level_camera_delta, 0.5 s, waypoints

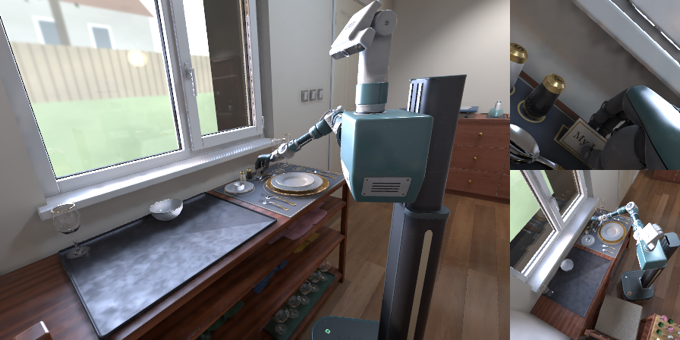R 0 452 1379, -35 90 24, -75 -43 51, 13, tips 15 33 124, 21 62 126, 4 60 126, -13 57 122, -28 56 109. Base. Camera 1245, -2 31 95, 100 7 0

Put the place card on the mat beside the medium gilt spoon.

R501502500500500500516t500493500i500506499m500509499r500513499l500514500 B500500500
